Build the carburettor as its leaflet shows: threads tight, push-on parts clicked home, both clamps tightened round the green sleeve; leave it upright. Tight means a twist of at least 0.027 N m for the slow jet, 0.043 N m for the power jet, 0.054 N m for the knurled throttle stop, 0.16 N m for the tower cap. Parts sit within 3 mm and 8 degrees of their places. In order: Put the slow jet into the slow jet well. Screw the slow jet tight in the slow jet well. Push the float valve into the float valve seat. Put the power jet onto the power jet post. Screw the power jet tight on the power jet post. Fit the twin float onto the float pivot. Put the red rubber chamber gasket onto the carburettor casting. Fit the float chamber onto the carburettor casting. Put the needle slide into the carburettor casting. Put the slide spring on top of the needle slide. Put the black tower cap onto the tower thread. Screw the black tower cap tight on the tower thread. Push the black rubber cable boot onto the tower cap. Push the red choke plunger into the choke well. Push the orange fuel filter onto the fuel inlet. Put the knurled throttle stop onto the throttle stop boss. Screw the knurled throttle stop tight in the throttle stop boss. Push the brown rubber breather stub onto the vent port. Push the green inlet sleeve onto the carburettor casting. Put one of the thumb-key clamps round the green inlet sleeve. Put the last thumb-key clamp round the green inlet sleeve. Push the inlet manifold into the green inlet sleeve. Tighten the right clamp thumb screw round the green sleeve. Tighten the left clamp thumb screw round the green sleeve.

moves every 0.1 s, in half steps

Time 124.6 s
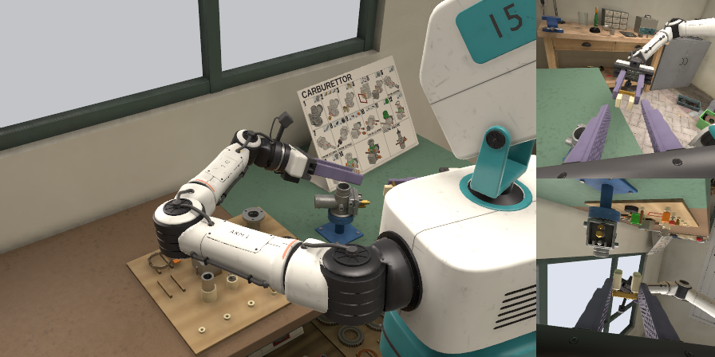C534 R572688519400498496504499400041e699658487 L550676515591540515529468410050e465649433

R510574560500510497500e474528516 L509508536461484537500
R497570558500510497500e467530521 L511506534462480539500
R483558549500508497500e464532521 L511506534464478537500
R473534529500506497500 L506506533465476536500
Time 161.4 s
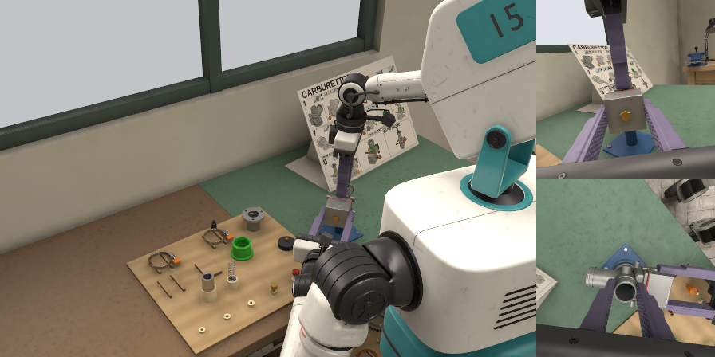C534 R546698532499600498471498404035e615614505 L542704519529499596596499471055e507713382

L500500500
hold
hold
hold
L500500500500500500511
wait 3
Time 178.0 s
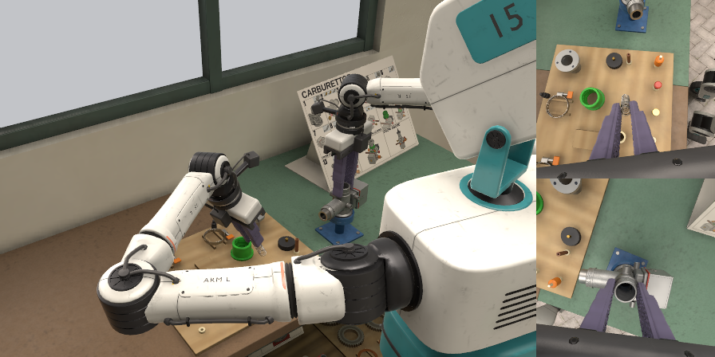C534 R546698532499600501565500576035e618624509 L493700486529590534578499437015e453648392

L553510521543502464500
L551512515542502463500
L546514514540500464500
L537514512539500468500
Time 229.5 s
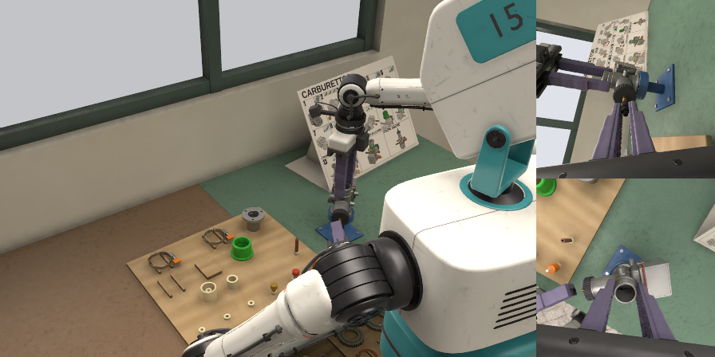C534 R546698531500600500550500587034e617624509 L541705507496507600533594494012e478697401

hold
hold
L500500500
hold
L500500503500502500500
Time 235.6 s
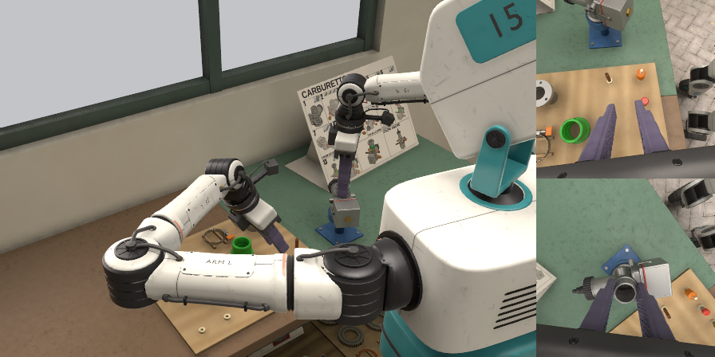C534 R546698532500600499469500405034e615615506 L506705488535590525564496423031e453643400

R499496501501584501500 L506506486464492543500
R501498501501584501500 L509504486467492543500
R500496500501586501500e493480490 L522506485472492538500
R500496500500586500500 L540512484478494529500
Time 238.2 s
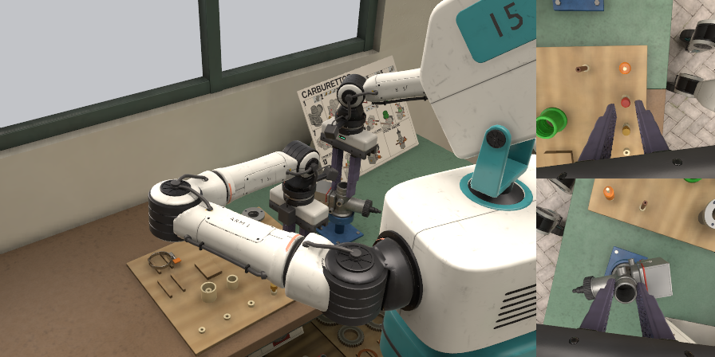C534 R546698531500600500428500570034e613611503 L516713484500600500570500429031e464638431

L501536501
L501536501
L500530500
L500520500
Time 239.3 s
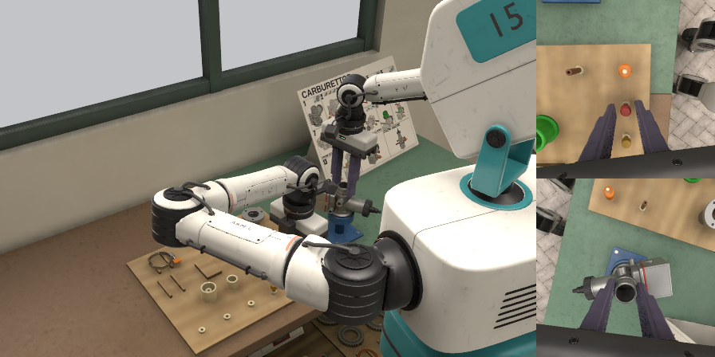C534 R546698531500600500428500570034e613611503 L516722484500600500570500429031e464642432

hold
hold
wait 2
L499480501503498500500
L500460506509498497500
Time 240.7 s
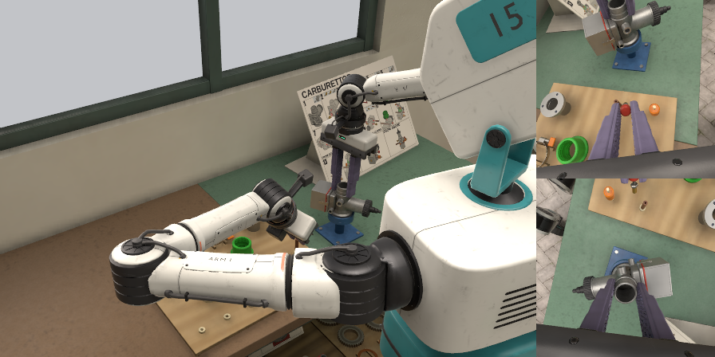C534 R546698531500600500428500569034e613611503 L519707500527576559583513446016e454648402

L529486527546492470500
L532490522542494471500
L529492513533496477500
L522496509523498483500
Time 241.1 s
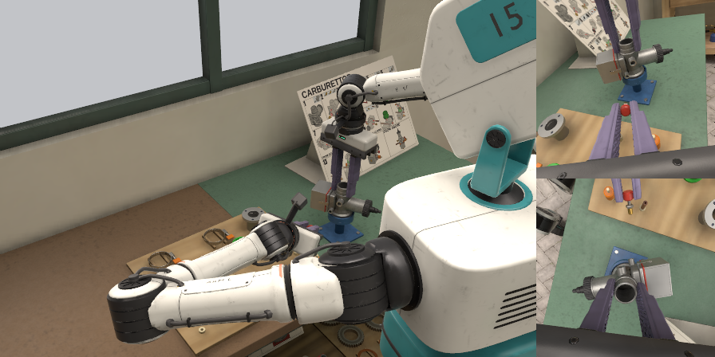C534 R546698531500600500428500569034e613611503 L526705505536548580588510454015e455658393

L520496509517498486500e516558479
L518496507514498489500e525574474
L515496507514498489500e532580467
L513496507516498490500e537576467
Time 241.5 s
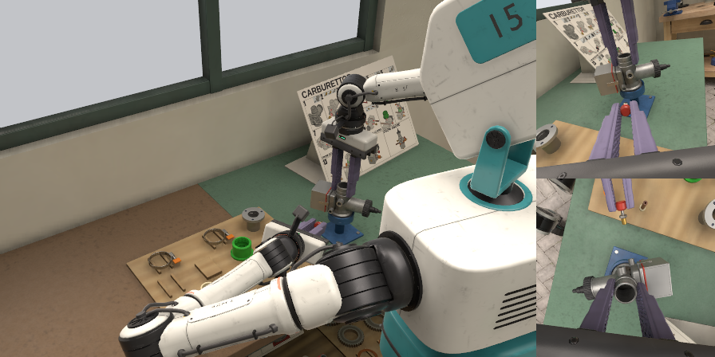C534 R546698531500600500428500569034e613611503 L530704506540535585589507456015e460672388

L521496516522498485500e556594469
L538494530530498477500e587622475
L540494539533496474500
L533494540526496481500
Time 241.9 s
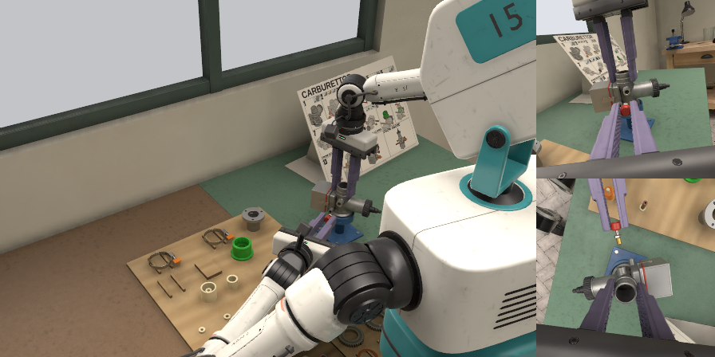C534 R546698531500600500428500569034e613611503 L537702512542510590591502458015e476694384

L523496533514498489500
L512498519
L504500504501500499500
hold
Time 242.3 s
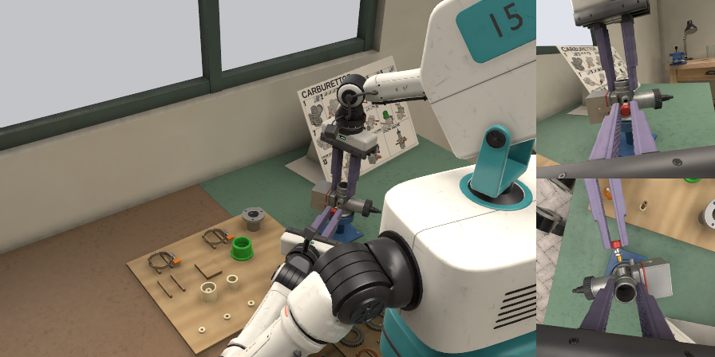C534 R546698531500600500428500569034e613611503 L540702517541502591591500459015e482700386

hold
L501498501
L500498503
L501498504
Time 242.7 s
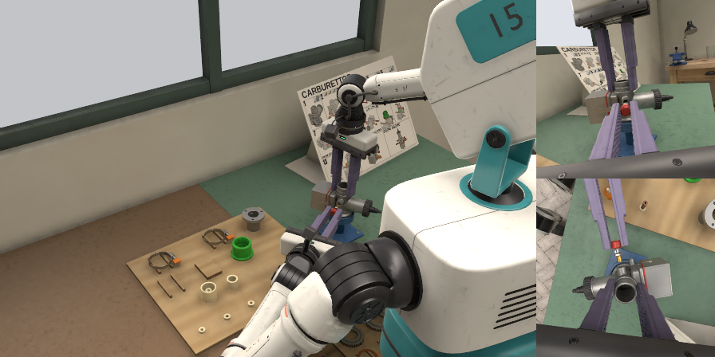C534 R546698531500600500428500569034e613611503 L540702517541502591591500459015e482700387

L504498507
L504500510
L504500510e504504510
L504500510e505506509
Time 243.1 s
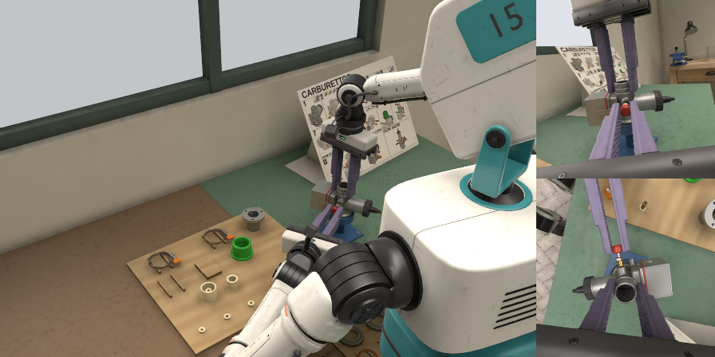C534 R546698531500600500428500569034e613611503 L541701519541502591591500459015e483701389

L504500510e505506509
L504500510e505504509
L504500510e505504509
L504500510e505504509
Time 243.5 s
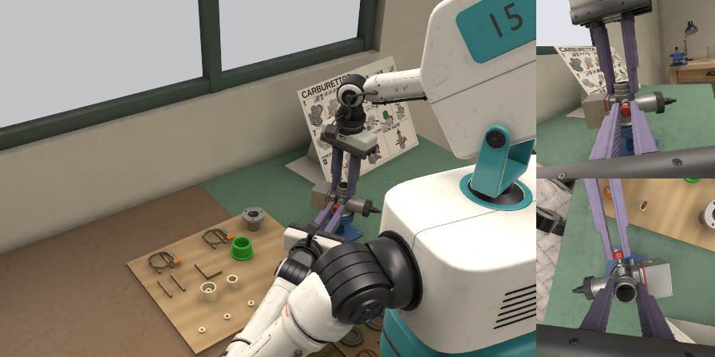C534 R546698531500600500428500569034e613611503 L542701521541502591591500459015e484702391

L504500510e505504509
L505500511e510506510
L507502516e510508513
L508502520e511510517
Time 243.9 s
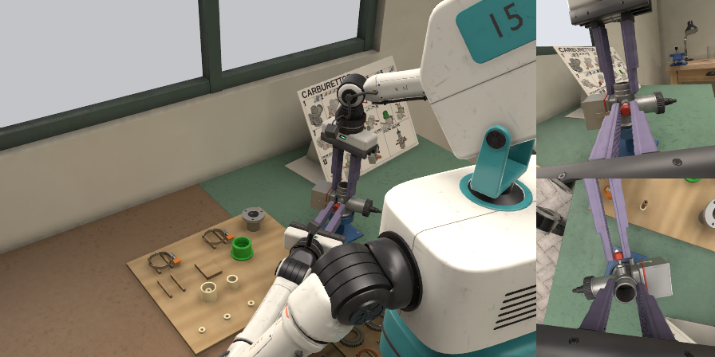C534 R546698532500600500428500569035e613611503 L542701521542502591591500458015e485702391

L508502523499500501500e512510519
R500502503500500500500 L500502503500500500500e500498500
L499504501500500500500
hold
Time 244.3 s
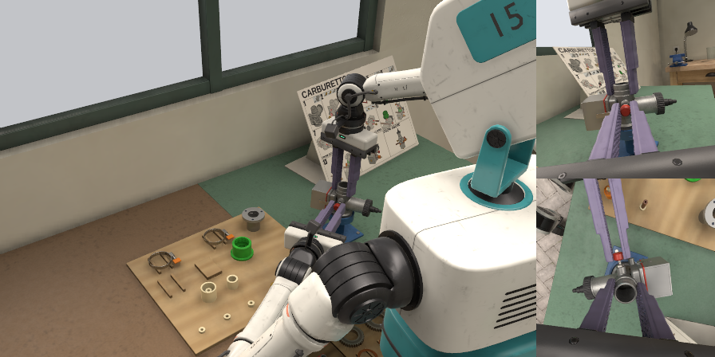C534 R546698532500600500428500569035e613611503 L542701522542501591591500458015e485702391

hold
hold
hold
L500500500
hold
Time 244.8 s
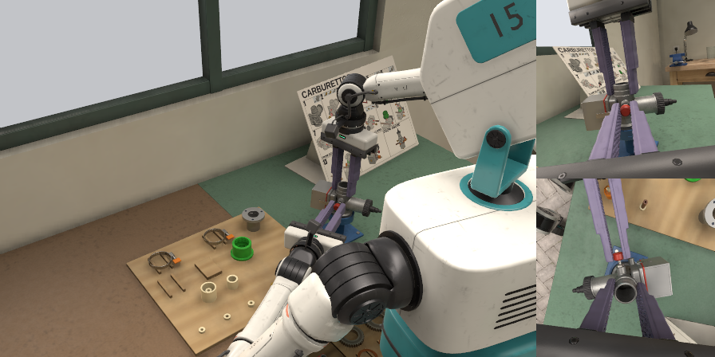C534 R546698532500600500428500569034e613611503 L542701522542502591591500458015e485702391

hold
hold
L500502500500500500514
hold
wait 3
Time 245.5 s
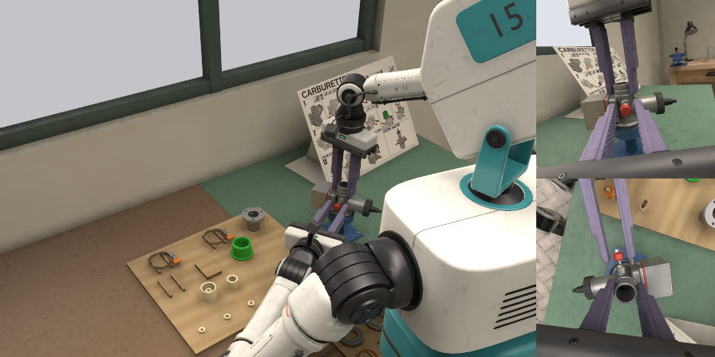C534 R546698532501600500428500569034e613611503 L542701522542502591591500458029e485702391

hold
hold
L493500487499500501500
L484502469494500503505
R500502500 L478504457480500508500e481482460
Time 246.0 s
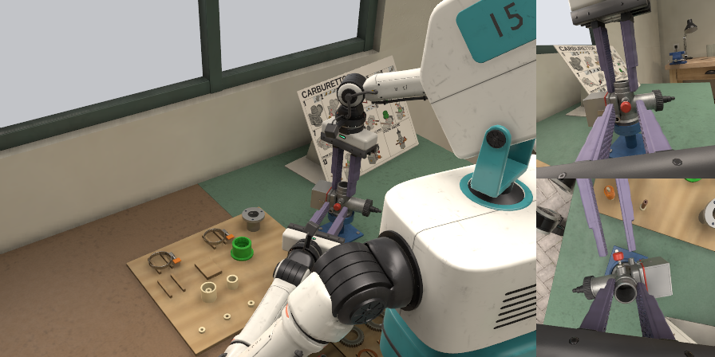C534 R546698532500600500428500569034e613611503 L541701519542503591591500458034e483701388

R499502499 L478504454464500515500e481482471
R499502499499488501500 L482502459456502520500e475478499
R499502499499474501500 L485502464451502522500e467472532
R499500501499478501500 L486502469449500522500e465470562
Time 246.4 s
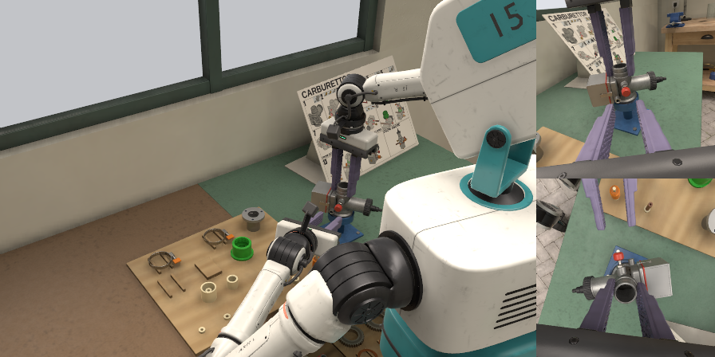C534 R546698532501600500424500565035e613612503 L537702510540532586591499458034e477696387

R499500501501490501500 L486502471449498522500e464464587
L485502473449500524500e471458603
L485500476449500524500e485458611
L488500476449500522500
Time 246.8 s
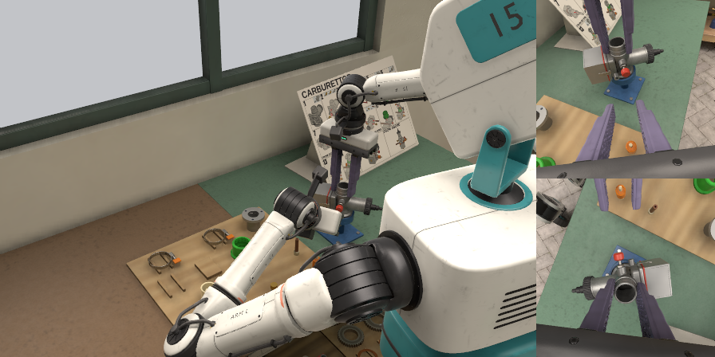C534 R546698531500600500419500559034e613612503 L533702503529572563591499459034e472688408

L489502474447500523500
L489506474449500524500
L489508477449500524500e511432598
L489516477450498523500e505418584
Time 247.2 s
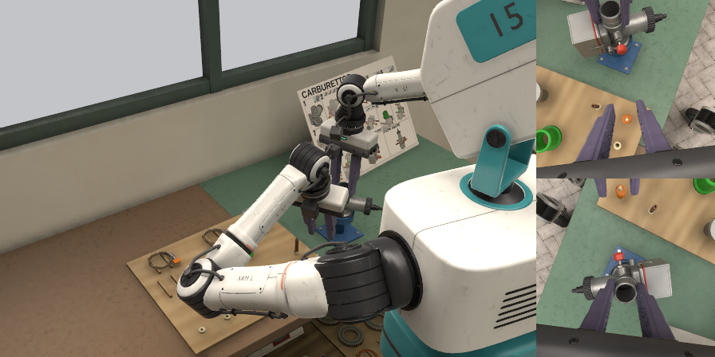C534 R546698531500600500419500559034e613612503 L531703497514594531592499460034e474676431

L489522480451498522500e513428571
L490526484461500518500e517448553
L493528490473500512500e515468533
L497522494487500507500e505482514
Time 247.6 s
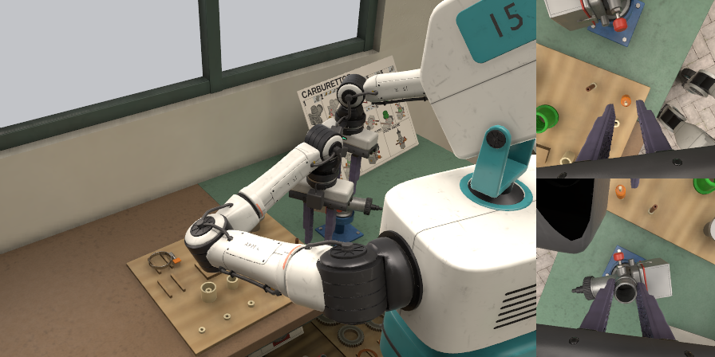C534 R546698531500600500419500559034e613612503 L529709494501600501592500461034e477664443

hold
hold
hold
L501520501499498499500e497498497
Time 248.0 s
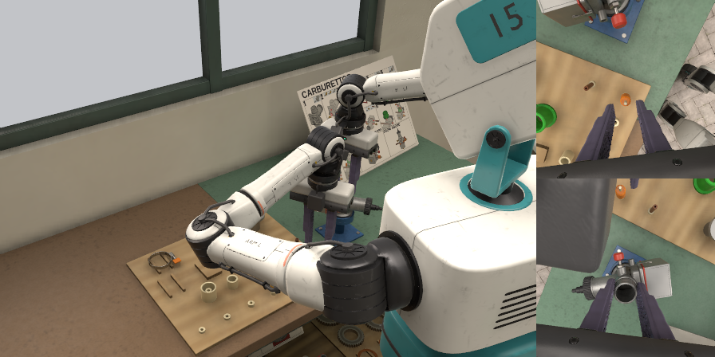C534 R546698531500600500419500559034e613612503 L529710493500600500592500461034e477663443

L500540503e490494493
L500546503
L501544501
R501500501 L500538500
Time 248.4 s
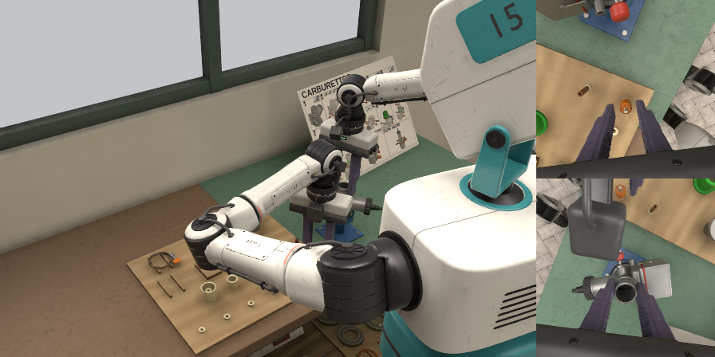C534 R546698531500600500419500559034e613612503 L529718494500600499592500462034e476664442

L500528500
L500516500
R500500500500500500500
hold
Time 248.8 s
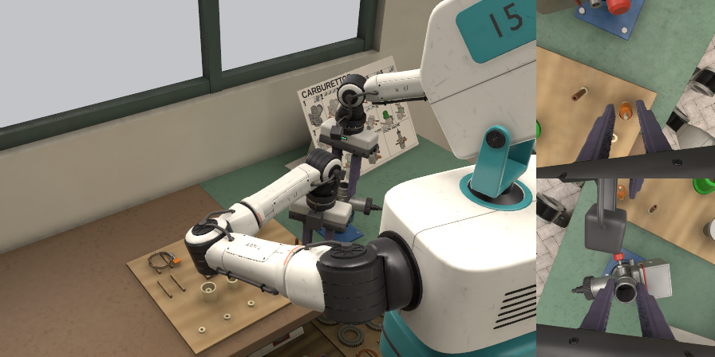C534 R546698532500600500419500559034e613612504 L529723494500600499592500462034e476666441

L500500500501500499466
hold
L500500500500500500500
hold
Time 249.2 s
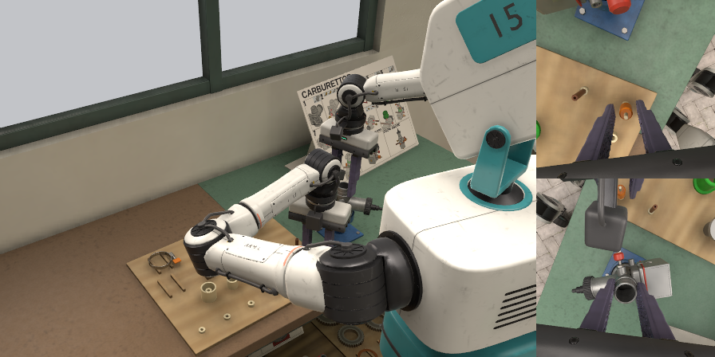C534 R546698531500600500419500559034e613612503 L529723494501600500592499462034e476666441

hold
hold
hold
hold
L500480500503500500500
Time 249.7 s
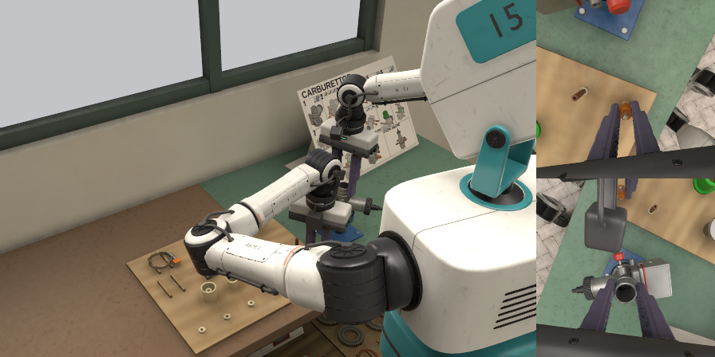C534 R546698531500600500419500559034e613612503 L529723494501600500592500462018e476666441

L500462503509500497500
L504460510523498492500
L507468516538496488500
L507476519548496484500
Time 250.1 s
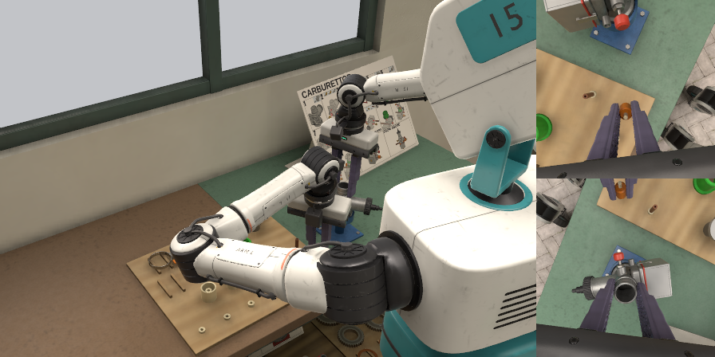C534 R546698531500600500419500559034e613612503 L530715496507597522593502463018e471665435

L507482521551496481500
L509486524553496483500
L509490524553496483500
L509490524553498483500
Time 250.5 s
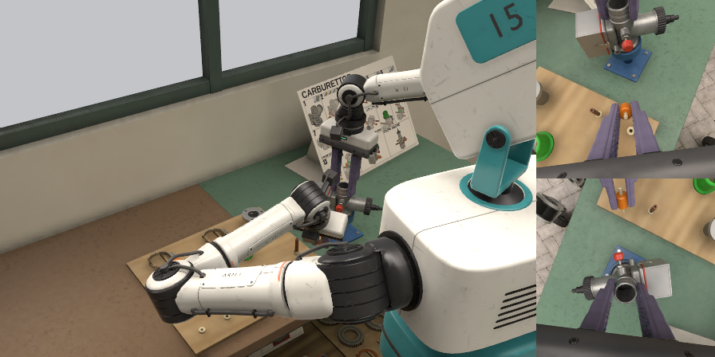C534 R546698531500600500419500559034e613612503 L531712501517579558594503467018e463670417

L508492523550498483500
L508494517538498485500
L505496511526500489500
L504498510519500493500
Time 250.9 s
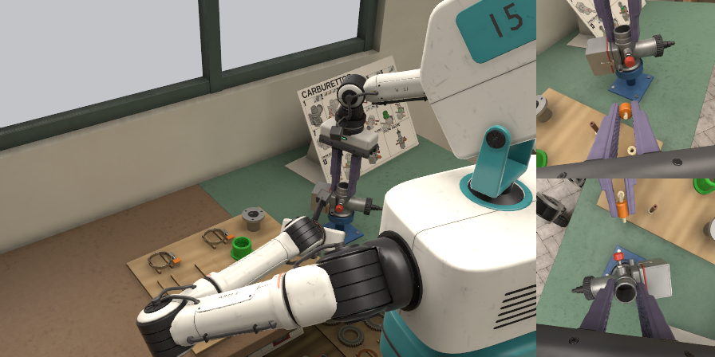C534 R546698531500600500419500559034e613612503 L533710504523561576595503469018e462675402

L503500509517498495500
L507498510519500493500e522544462
L510496510520500492500e551582443
L504498510521498493500e576602429
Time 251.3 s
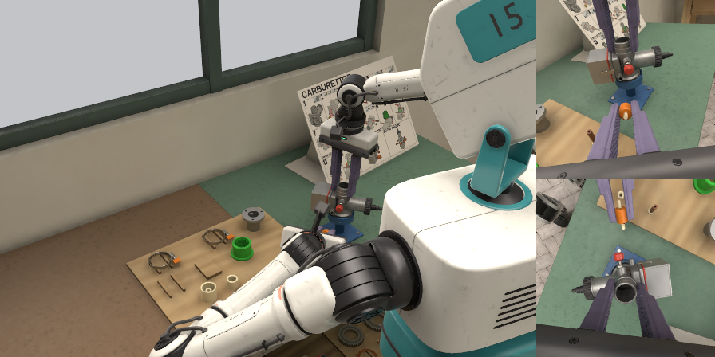C534 R546698531500600500419500559034e613612503 L535710506527549583595502469018e468685394

L500500511521498493500e585592432
L500500511521498493500e579570444
L500498511520496492500e566550456
L504496516526498489500e564542463
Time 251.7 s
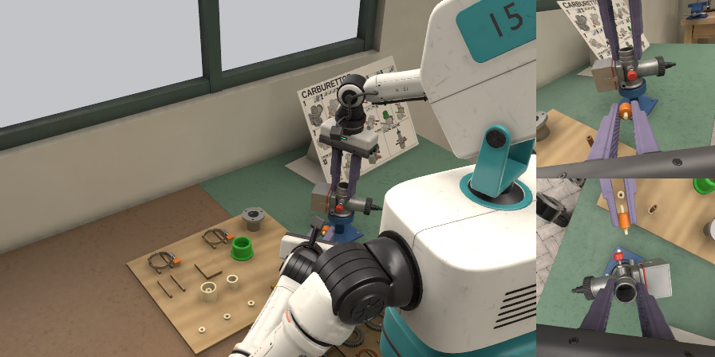C534 R546698531500600500419500559034e613612503 L535709509528531591596501470018e484701381

L509494527537498487500e571542470
L512494533541498485500e567536486
L511494531531498489500e547526505
L508494526519498493500e525516515
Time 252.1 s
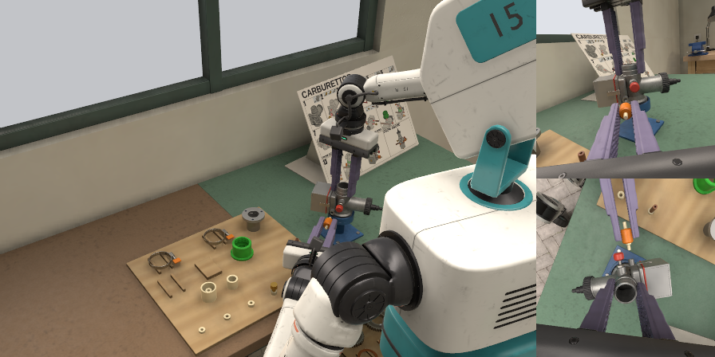C534 R546698531500600500419500559034e613612503 L537708516528504596596500472018e497708379

L505496514e511508512
Le503502503
hold
hold
